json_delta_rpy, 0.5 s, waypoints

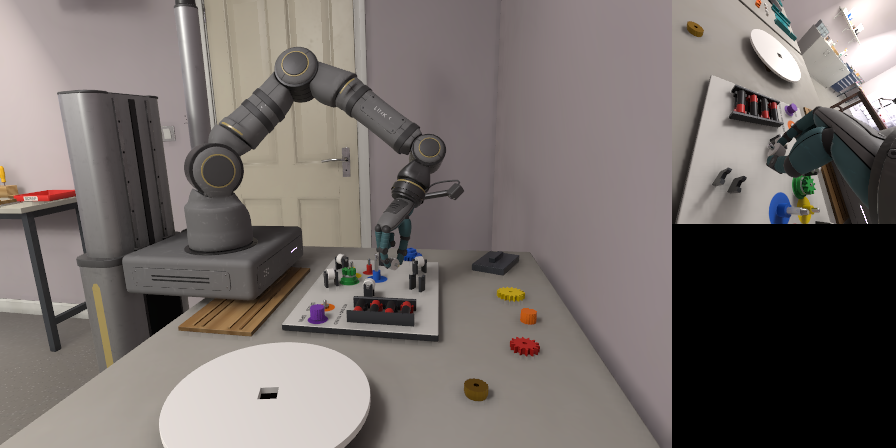R 422 -19 79, -1 -1 -100, -62 -78 1, 9, tips 13 24 104, 13 53 105, 5 38 53. Base. Camera 514 -754 319, -25 94 -22, 97 25 -5

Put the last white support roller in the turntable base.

{"arm": {"position": {"x": 43.2, "y": 25.8, "z": -12.7}, "rotation": {"roll": 0.5, "pitch": -0.4, "yaw": 9.4}, "grip": 0.00, "thumb": {"thumb_x": 0.9, "thumb_y": 8.9, "thumb_z": -2.7}, "index": {"index_x": 1.1, "index_y": -8.9, "index_z": -2.6}, "middle": {"middle_x": 0.0, "middle_y": -0.5, "middle_z": 0.6}}}
